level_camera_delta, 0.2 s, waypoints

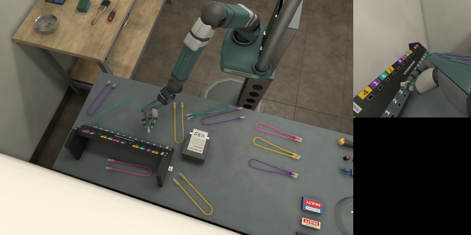R -194 1107 407, -10 54 -83, -99 2 13, 2, tips 15 36 124, 16 59 126, 7 45 63. Base. Camera 2090, -5 93 38, 100 5 0

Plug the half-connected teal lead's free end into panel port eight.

R492499501500500500498t502508498i501492498m500500501
